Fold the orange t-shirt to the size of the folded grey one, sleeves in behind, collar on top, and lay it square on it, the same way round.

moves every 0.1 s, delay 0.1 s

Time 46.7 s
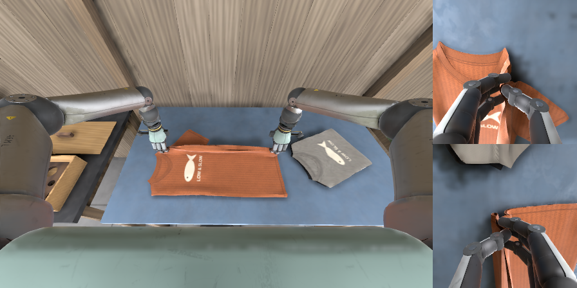C555 R576666356501599489499489401000t500502639i523498641m500514648r477501642e609562307 L428666358500599489501511599000t500503641i523500641m500485647r477494644e393562311 E500555

R499478479496500500500t500512493i500499500m500481492e505478496 L500478479496500500500e496479498
R499478476496500500500i500499500m500480492r500495498 L500478476496500500500t500485491i500501500r500508496
R499478474497500500500i500498500e508481493 L499478475497500500500m500518493e492482494
R500478475497501501500e507478493 L499478475497500500500e492478494
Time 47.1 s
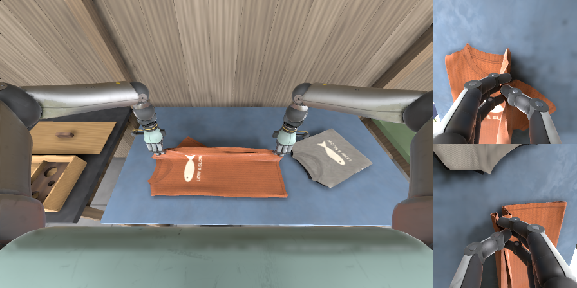C555 R576655345501599484499484401000t500502639i523497641m500514648r477500643e614551303 L428656347500599484501516599000t500502641i523501641m500485647r477494644e388551307 E500555

R499478476497500501500t500513492e506480494 L500478476497500500500t500485491e493482493
R499479476497500500500m500479491r500495498e506486493 L500479476497500500500e493488493
R499479476497500500500e507490492 L499479476497500500500e493488492
R500478476497500500500i500499500e507486491 L500478476497500500500e494483492
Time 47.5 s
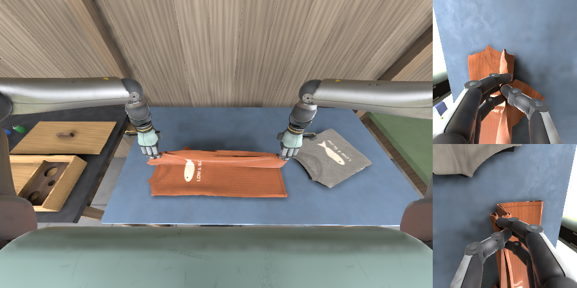C555 R576648336500598481499481402000t500503640i523496641m500514649r477500643e617545300 L428648338499598481501519598000t500502641i523501641m500485647r477495644e385545304 E500555

R500478475496500500500e505483492 L500478475496499500500i500501500e494484492
R499478475t500513492e505486491 L500478475e494487492
R499480476497500500500e506491491 L500480477497500500500e494488492
R499482478497500500500m500478491e504490492 L500483478497500500500e496485493
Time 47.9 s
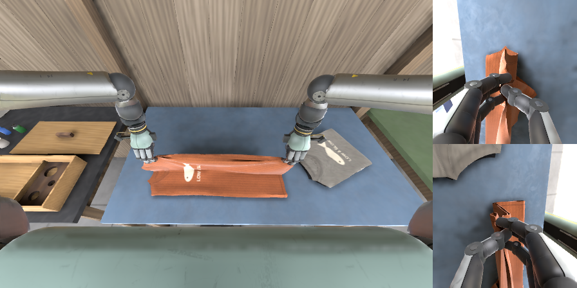C555 R576638325501597476499476403000t500503640i523495641m500515649r477499643e622538293 L428638327500597476500524597000t500502641i523502642m500484647r477495644e380537299 E500555

R499483479497500501500r500495498e503486492 L500484478497500500500e496487492
R499483478497500500500e504488491 L500483478497500500500e495489492
R499483478497500500500t500514491i500499499e505492491 L500483477497500500500e496489492
R499483478497500500500e504490491 L500482477t500485491e497486491
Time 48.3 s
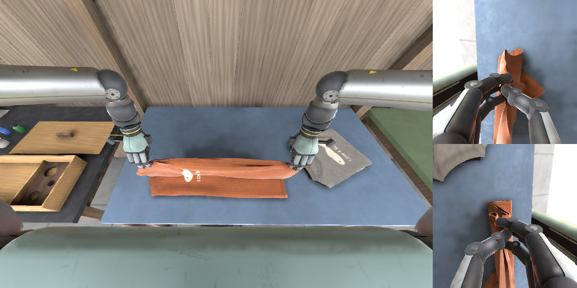C555 R576632316500596473499473404000t500503640i523495641m500514649r477498643e624534290 L428632318500596473500527596000t500502641i523502641m500484647r477495644e378533295 E500555

R500483478497500500500e503487490 L500482478498500500500e496488491
R500483478498500500500m500477490e504489490 L500483478497500500500e495493491
R499483478497500500500e505493489 L499484478497500500500e495494492
R499483478e505495490 L500484479497500500500m500519493e496490490
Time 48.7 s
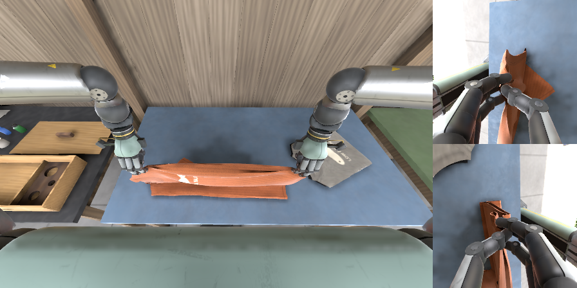C555 R576624306500595469499469405000t500504640i523494640m500515649r477498643e627529283 L428624308499595469500531595000t500502641i523502641m500484647r477495644e374527289 E500555

R499486481498500500500e503493490 L500486481e498488492
R500489483e501490492 L500489483r500508497e498491492
R500491484e502493493 L500491484499500499500e498496492
R499491484499500500500e504497492 L500491484
